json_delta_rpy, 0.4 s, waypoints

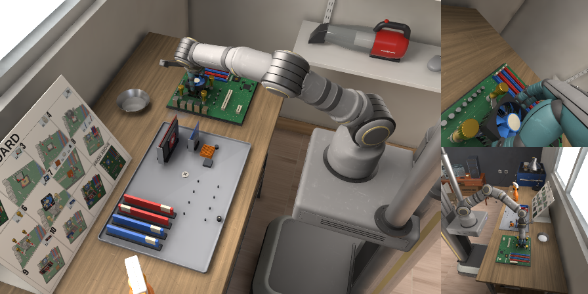R 565 -153 64, 3 0 -100, 2 -100 0, 50, tips 12 7 104, 18 70 105, 4 70 104. Base. Camera 207 797 926, 18 -63 -76, -95 -31 3

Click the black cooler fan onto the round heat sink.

{"arm": {"position": {"x": 0.3, "y": 0.5, "z": 4.9}, "rotation": {"roll": 0.2, "pitch": 0.3, "yaw": 0.0}, "grip": 0.44, "thumb": {"thumb_x": 3.6, "thumb_y": 36.0, "thumb_z": -10.3}, "index": {"index_x": -0.9, "index_y": -21.8, "index_z": -4.3}, "middle": {"middle_x": 0.1, "middle_y": -12.8, "middle_z": -1.9}}}
